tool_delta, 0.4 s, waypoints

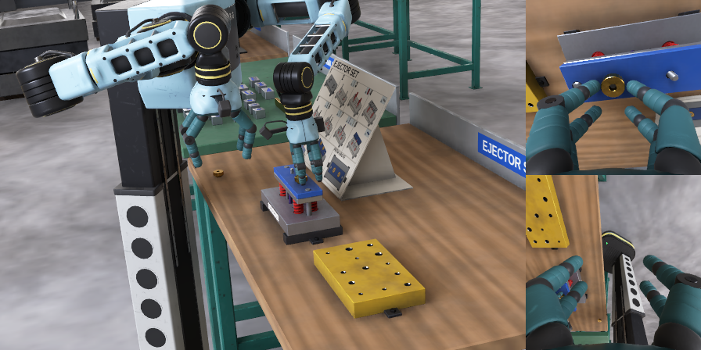R -109 404 1261, -3 99 14, -97 0 -25, 70, tips 19 -44 131, 19 43 131, -19 43 131, -19 -43 131. L 55 574 1585, 9 100 1, -10 -1 99, 30, tips 19 23 130, 19 -23 131, -19 -23 131, -19 23 131. Base. Camera 1521, -3 34 94, 100 8 0

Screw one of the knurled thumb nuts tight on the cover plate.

R500500500500500500501t500500500i500500500m500500500r500499500 L508515499490501388501t500501501i500500500m500500500r500500500 B500500500
